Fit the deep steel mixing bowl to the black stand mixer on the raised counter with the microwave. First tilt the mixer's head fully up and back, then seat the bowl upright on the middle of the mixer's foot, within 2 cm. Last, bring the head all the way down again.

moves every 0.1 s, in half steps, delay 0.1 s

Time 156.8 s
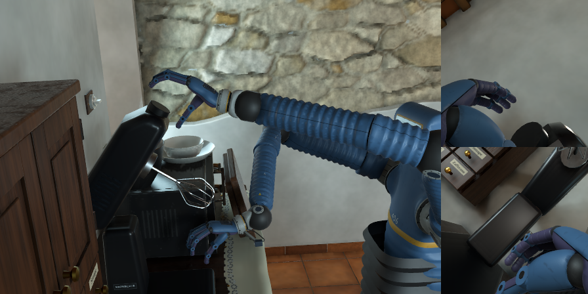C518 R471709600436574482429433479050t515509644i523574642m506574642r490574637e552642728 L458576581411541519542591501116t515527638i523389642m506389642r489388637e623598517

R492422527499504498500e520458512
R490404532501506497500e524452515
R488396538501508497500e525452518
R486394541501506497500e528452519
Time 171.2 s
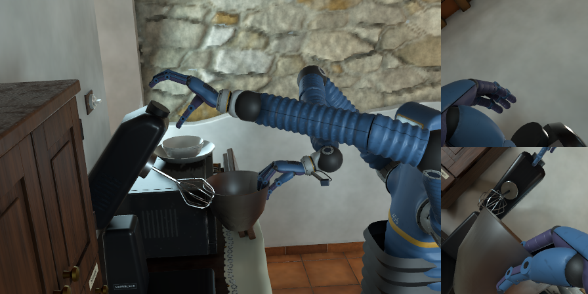C518 R525667608438578496422438499000t515535643i523549643m506550642r490553637e583595724 L458576581411541519542591501116t515527638i523389642m506389642r489388637e622598517

R435562453e448550432
R429556451497500504500e450552436
R426550451e453554437
R427544455e459552440
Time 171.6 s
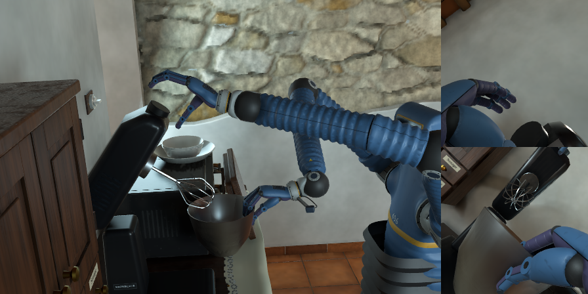C518 R512680598438578496422438499000t515535643i523549643m506550642r490553637e576603714 L457576580411541519542591501116t515527638i523389642m506389642r489388637e623598517

R431538459e464552444 L505496504
R441530466e461558460
R451522472e449576480
R456518476498500505500e437596492
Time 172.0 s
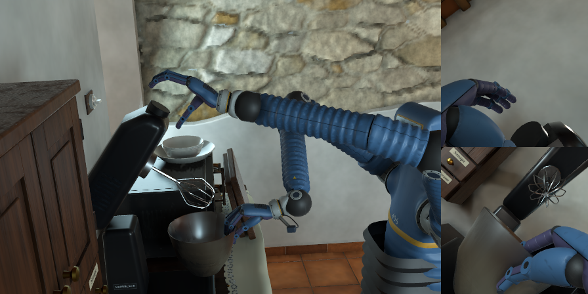C518 R496691588438578496422438499000t515535643i523549643m506550642r490553637e565617704 L458576580411541519542591501116t515527638i523389642m506389642r489388637e623598517

R457518478e447588490
R463516481e460572485
R473510483e468564487
R488504490e479544491
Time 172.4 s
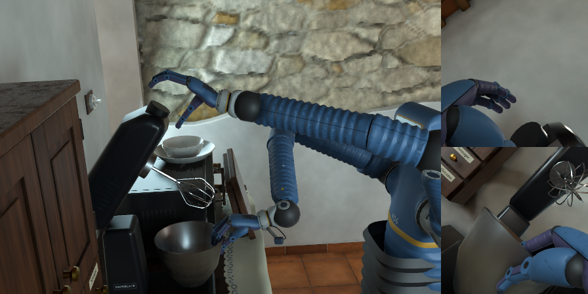C518 R488695583437577496423437500000t515535643i523549643m506550642r490553637e557630703 L457576581411541519542591501116t515527638i523389642m506389642r489388637e623598517

hold
R504492503
hold
hold
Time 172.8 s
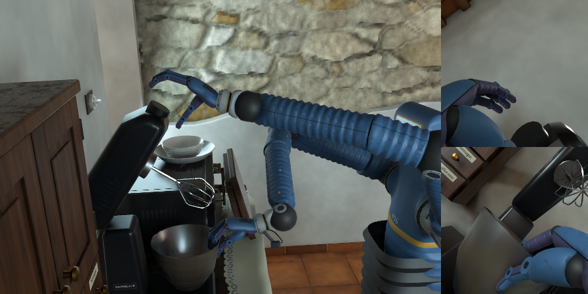C518 R486696581436577496423436500000t515535643i523549643m506550642r490553637e555634703 L458576580411541519542591501116t515527638i523389642m506389642r489388637e623598517

hold
R501496502
R501498502
hold
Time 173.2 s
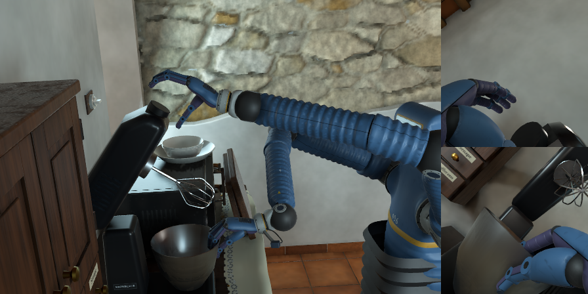C518 R485696581436577496423436500000t515535643i523549643m506550642r490553637e555635703 L457576581411541519542591501116t515527638i523389642m506389642r489388637e623598517

R502494504
hold
hold
hold
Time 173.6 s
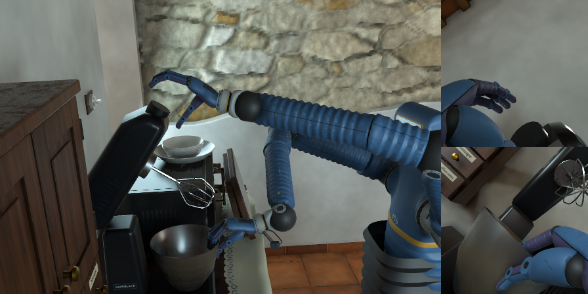C518 R485696582436577496423436500000t515535643i523549643m506550642r490553637e555635703 L458576581411541519542591501116t515527638i523389642m506389642r489388637e623598517

hold
hold
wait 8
R504502500501500502500e493520490
R505508497503500501500e486532491
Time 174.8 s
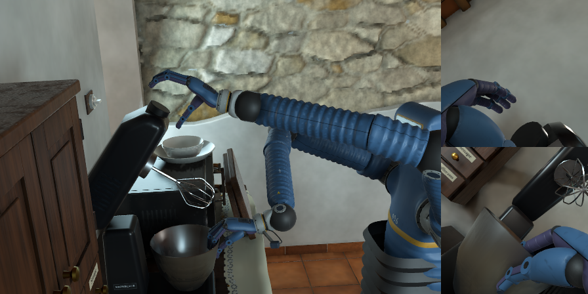C518 R485696582436577496423436500000t515535643i523549643m506550642r490553637e555635703 L458576581411541519542591501116t515527638i523389642m506389642r489388637e623598517

R504510498503500501500e485538492
R501506502e486534496
hold
hold
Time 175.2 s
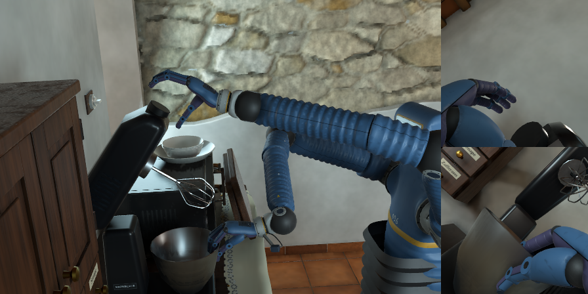C518 R485699581437577497423437499000t515536643i523549643m506550642r490553637e552641703 L457576581411541519542591501116t515527638i523389642m506389642r489388637e623598517

R504496503
hold
hold
hold
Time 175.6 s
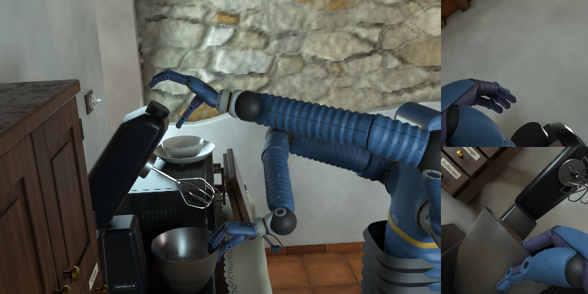C518 R486699581436577497423436499000t515536643i523549643m506550642r490553637e552641703 L458576580411541519542591501116t515527638i523389642m506389642r489388637e623598517

hold
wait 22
R502496504500500500500t502514499i499492496m500495497r500499500
R502494504t500501500i500499500m500499500r500499500
R504494503500500500500t500499500i500501500m500501500r500501500
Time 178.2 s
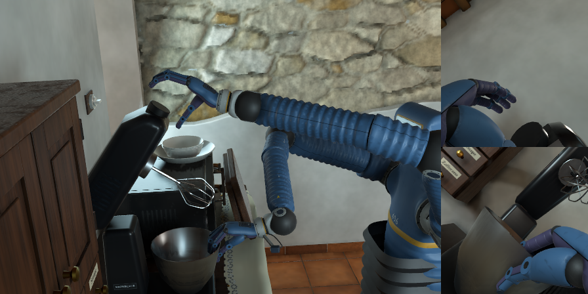C518 R485699581437577497423437499000t515535643i523550643m506550642r490553637e552641703 L458576581411541519542591501116t515527638i523389642m506389642r489388637e623598517

hold
Rt500499500i499501499m500501499r500502500
R504490503m500501499
R506470503t500495501i499504500m500504500r500504500
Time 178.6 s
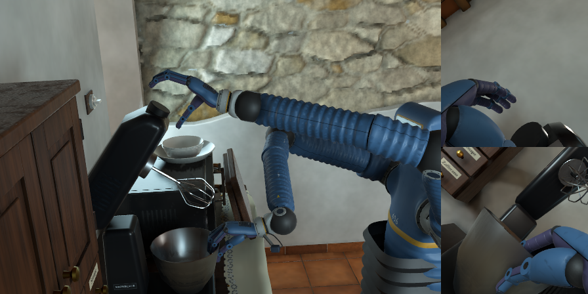C518 R486699581437577497423437498004t514533644i522552643m506552642r490555637e552641703 L458576581411541519542591501116t515527638i523389642m506389642r489388637e623598517

R511448503t500490501i500508500m500508500r500508500
R518426504t501487501i501509500m500509500r500511500e513468500
R529416503t500489500i501509500m500510500r500512500e519458501
R556426502t500490500i501509500m500510500r500511500e519460501
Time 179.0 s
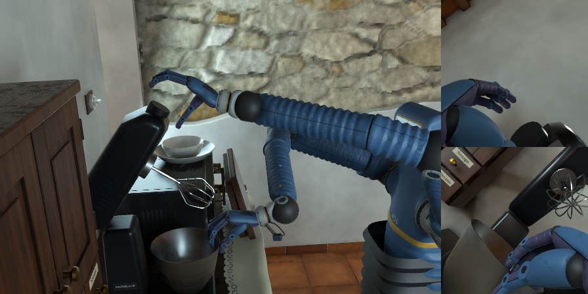C518 R489685581437577497423437499027t515520645i523562643m506562642r489567637e555633705 L458576581411541519542591501116t515527638i523389642m506389642r489388637e623598517

R582448504t500491500i500510500m500510500r500511500e516468501
R600470513t500490499i500511499m500510499r500510500e515470503
R607484523t500489499i500511500m500510500r500511500e514474509
R607490536t500489498i500511500m500511500r500511500e512478519
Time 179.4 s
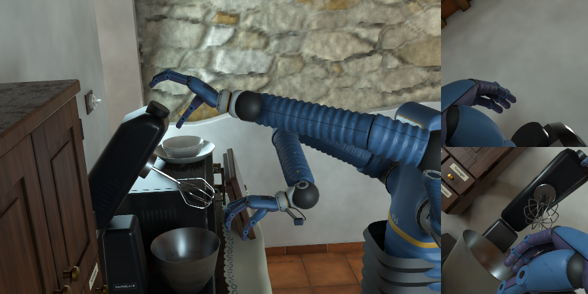C518 R508678583436577497423436499053t515508644i523576642m506576642r489581637e559626708 L458576580411541519542591501116t515527638i523389642m506389642r489388637e623598517

R601492546t500489498i500510500m500511500r500511500e511480526
R596494549t500489498i500510500m500511500r500510500e510480524
R586494547t500489498i500510500m500511500r500510500e509482520
R566496535t500490501i500511500m500511500r500510500e506488515
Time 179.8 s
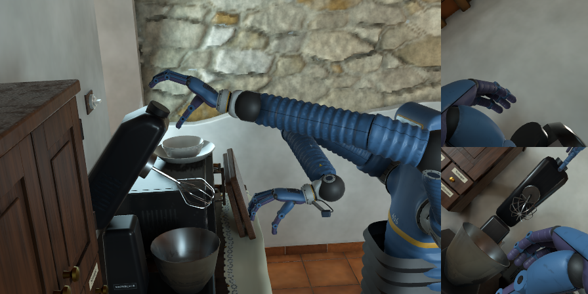C518 R528677593436577496423436499081t515494642i523589643m506590642r489595637e562620714 L458576581411541519542591501116t515527638i523389642m506389642r489388637e623598517

R544496524t500490500i500511500m500510500r500511500
R523498513t501490500i500511500m500510500r500511500
Rt501488497i500510500m500510500r500509500
Rt500489497i500510500m500510500
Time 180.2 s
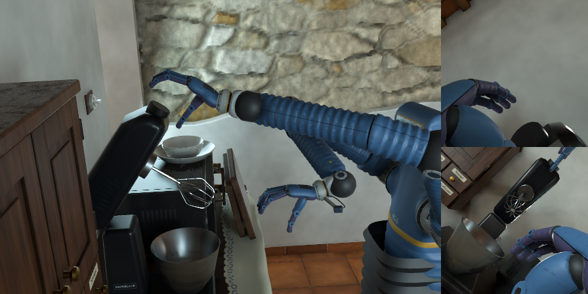C518 R534677595437577497423436499107t515482642i523604643m506604642r489609638e563619716 L458576580411541519542591501116t515527638i523389642m506389642r489388637e623598517

Rt500491497i500507500m500507500
Rr500501500
hold
hold
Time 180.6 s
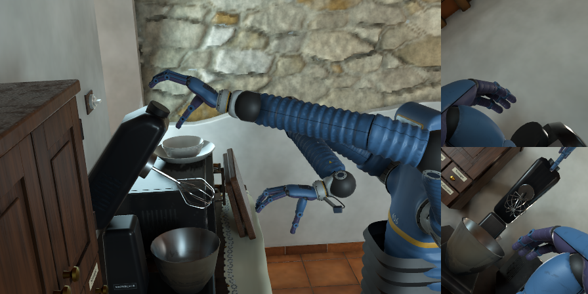C518 R534677596437577497423437499116t515473639i523610643m506611642r489611638e563619716 L458576581411541519542591501116t515527638i523389642m506389642r489388637e623598517

hold
hold
hold
hold
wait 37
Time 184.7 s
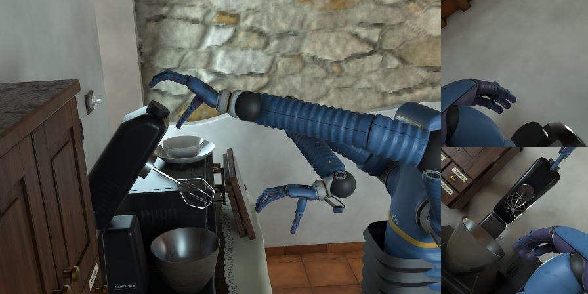C518 R534677596437577497423437499116t515473639i523610643m506611642r489611638e563619716 L458576581411541519542591501116t515527638i523389642m506389642r489388637e623598517

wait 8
R516496521 L489512501t500491503i500502500m500502500r500502500
R529496541 L473528501t500490503i500505500m500505500r500505500
R538496559e505494543 L462542502i500508500m500508500r500508500
R544498570e508490550 L465542503500498500500i500505500m500505500r500505500
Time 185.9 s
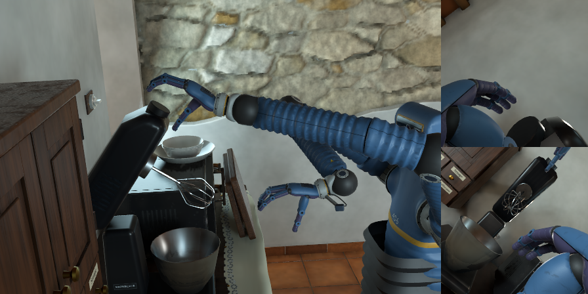C518 R538677601437577497423437498116t515473639i523610643m506611642r489611638e564618722 L454580580411541519542591501111t515519641i523393642m506393642r490392637e617602516

R548496574e510492553 L492542502499498503500i500505500m500505500r500505500
R550496573e510494553 L529540503499500507500i500504500m500504500r500504500
R550496569e519482549 L562546501499500512500
R546496562e537458544 L583552504499500516500i500507501
